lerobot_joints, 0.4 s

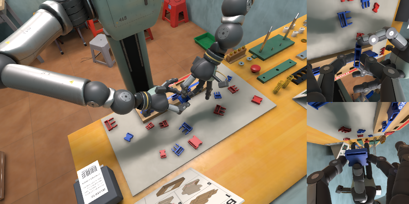R joints 93 53 -108 110 -18 22 -16, 531 -24 137, 8 87 -48, -99 11 3, 40, tips 0 -31 145, 23 77 146, 0 26 147, -23 77 145. L joints 115 32 -121 105 -31 26 -98, 535 -2 147, -1 -58 -81, -2 -81 58, 5, tips 0 11 144, 23 -98 133, 0 -12 146, -23 -97 134. Torso joints 655. Base. Camera 841 -244 646, -56 20 -80, 48 87 -12
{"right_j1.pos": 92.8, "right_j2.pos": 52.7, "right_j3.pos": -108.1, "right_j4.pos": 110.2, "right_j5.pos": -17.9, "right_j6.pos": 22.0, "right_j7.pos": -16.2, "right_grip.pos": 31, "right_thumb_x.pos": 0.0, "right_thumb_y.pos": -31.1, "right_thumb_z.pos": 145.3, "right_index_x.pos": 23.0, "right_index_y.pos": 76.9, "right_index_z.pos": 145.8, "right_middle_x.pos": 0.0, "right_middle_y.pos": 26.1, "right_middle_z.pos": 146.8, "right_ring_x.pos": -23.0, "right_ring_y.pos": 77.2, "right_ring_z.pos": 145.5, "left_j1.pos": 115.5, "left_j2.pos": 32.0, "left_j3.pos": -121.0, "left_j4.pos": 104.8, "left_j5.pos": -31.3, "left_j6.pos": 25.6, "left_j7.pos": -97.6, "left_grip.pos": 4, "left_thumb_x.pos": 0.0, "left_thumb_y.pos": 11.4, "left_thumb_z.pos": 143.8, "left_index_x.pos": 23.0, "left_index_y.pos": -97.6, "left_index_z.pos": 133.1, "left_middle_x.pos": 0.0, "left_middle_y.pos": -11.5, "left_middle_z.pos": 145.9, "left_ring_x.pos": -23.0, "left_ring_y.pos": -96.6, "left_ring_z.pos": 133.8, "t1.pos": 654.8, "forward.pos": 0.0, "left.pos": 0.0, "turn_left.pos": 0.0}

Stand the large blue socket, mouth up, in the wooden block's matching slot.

{"right_j1.pos": 94.6, "right_j2.pos": 55.8, "right_j3.pos": -107.9, "right_j4.pos": 110.3, "right_j5.pos": -20.2, "right_j6.pos": 25.3, "right_j7.pos": -17.2, "right_grip.pos": 39, "right_thumb_x.pos": 0.0, "right_thumb_y.pos": -37.3, "right_thumb_z.pos": 145.2, "right_index_x.pos": 23.0, "right_index_y.pos": 88.9, "right_index_z.pos": 138.8, "right_middle_x.pos": 0.0, "right_middle_y.pos": 33.6, "right_middle_z.pos": 146.2, "right_ring_x.pos": -23.0, "right_ring_y.pos": 89.2, "right_ring_z.pos": 138.5, "left_j1.pos": 116.4, "left_j2.pos": 34.7, "left_j3.pos": -121.2, "left_j4.pos": 106.0, "left_j5.pos": -34.8, "left_j6.pos": 27.2, "left_j7.pos": -92.6, "left_grip.pos": 0, "left_thumb_x.pos": 0.0, "left_thumb_y.pos": -16.9, "left_thumb_z.pos": 126.0, "left_index_x.pos": 23.0, "left_index_y.pos": -87.8, "left_index_z.pos": 139.6, "left_middle_x.pos": 0.0, "left_middle_y.pos": 31.9, "left_middle_z.pos": 113.6, "left_ring_x.pos": -23.0, "left_ring_y.pos": -86.0, "left_ring_z.pos": 140.7, "t1.pos": 654.9, "forward.pos": 0.0, "left.pos": 0.0, "turn_left.pos": 0.0}
